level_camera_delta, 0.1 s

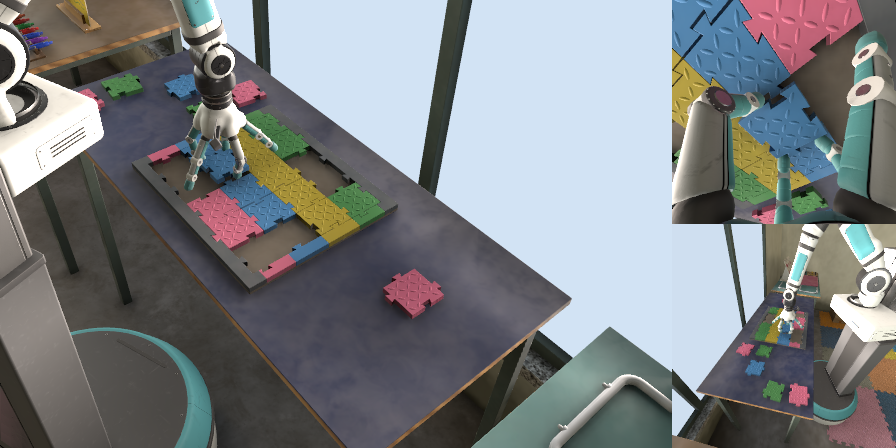R -209 899 1105, 0 100 0, -64 0 77, 83, tips 0 -49 147, 105 -35 135, 30 40 146, -29 40 146, -106 -35 135. Base. Camera 938, 2 70 71, 100 -3 0

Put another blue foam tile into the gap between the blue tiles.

R501501500500500500497t500501500i500500500m499499501r500499500l500500500
